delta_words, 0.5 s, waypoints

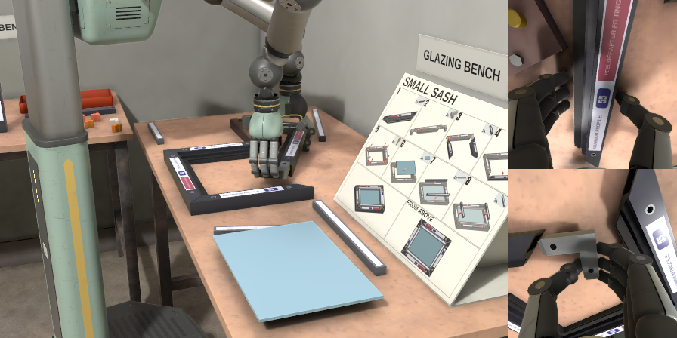R 27 507 1336, 1 100 -2, -23 -2 -97, 15, tips 0 -20 144, 23 13 146, 0 14 146, -23 12 146. L 96 526 1574, 2 100 0, 98 -2 -19, 65, tips 0 42 145, 23 -40 146, 0 -40 146, -23 -40 146. Base. Camera 548, 0 35 94, 100 1 0

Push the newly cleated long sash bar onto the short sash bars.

R left 1 down 19 away 2 tipaway 0 close 14t500524489i500487495m500487495r500488495 L down 6 cw 1 close 24t500492500i500508500m500506500r500508500 B500500500
